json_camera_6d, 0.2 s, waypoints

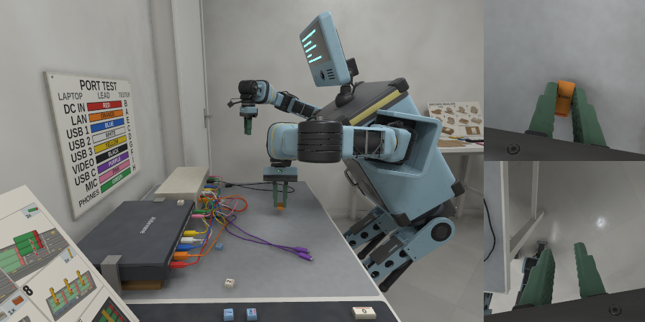R 29 -140 1315, 0 97 23, -33 -22 92, 23. L 126 141 896, -2 99 -10, -99 -1 15, 18. Base. Camera 398, -3 -97 -25
{"right": {"position": [0.029, -0.140, 1.315], "rotation": [-0.942, 0.075, -0.326, -0.335, -0.221, 0.916], "gripper": 0.023}, "left": {"position": [0.126, 0.141, 0.896], "rotation": [-0.146, -0.105, -0.984, -0.989, -0.005, 0.147], "gripper": 0.018}, "base": [0.000, 0.000, 0.000]}

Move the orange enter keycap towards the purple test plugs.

{"right": {"position": [0.029, -0.141, 1.315], "rotation": [-0.942, 0.075, -0.326, -0.335, -0.221, 0.916], "gripper": 0.023}, "left": {"position": [0.128, 0.141, 0.897], "rotation": [-0.093, -0.105, -0.990, -0.996, 0.009, 0.092], "gripper": 0.013}, "base": [0.000, 0.000, 0.000]}
